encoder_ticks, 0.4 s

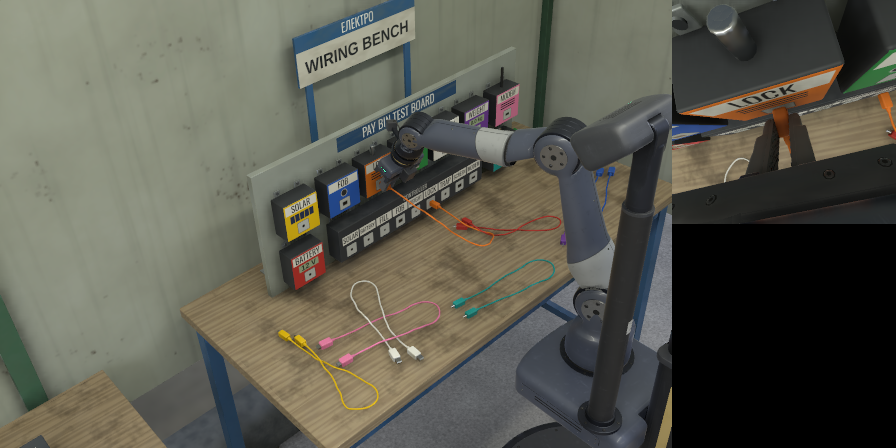R joints -17 25 68 -9 58 18, 616 139 212, 51 2 -86, 4 -100 0, 14. Torso joints 406. Base. Camera -602 1150 1242, 67 -46 -58, -62 -78 -8
1856,2336,2818,1947,2705,2249,14,406,0,0,2048

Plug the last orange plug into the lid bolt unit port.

1857,2335,2820,1944,2699,2249,31,406,0,0,2048
